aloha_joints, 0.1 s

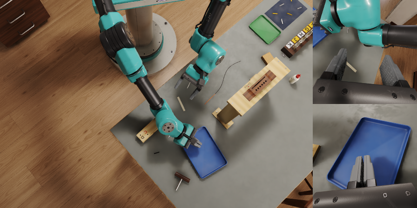R joints -11 81 56 -97 -18 -121, 903 126 43, 53 65 -54, 77 -64 0, 3. L joints -3 40 118 -61 -26 -155, 686 102 168, 51 -64 -57, -68 -71 19, 68. Camera 1011 -91 1337, -24 5 -97, 18 98 1
[-0.053, 0.697, 2.053, -1.071, -0.448, -2.705, 0.72, -0.196, 1.420, 0.986, -1.700, -0.322, -2.117, 0.03]

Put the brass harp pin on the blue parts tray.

[-0.053, 0.697, 2.053, -1.071, -0.448, -2.705, 0.72, -0.194, 1.421, 0.986, -1.701, -0.322, -2.115, 0.00]
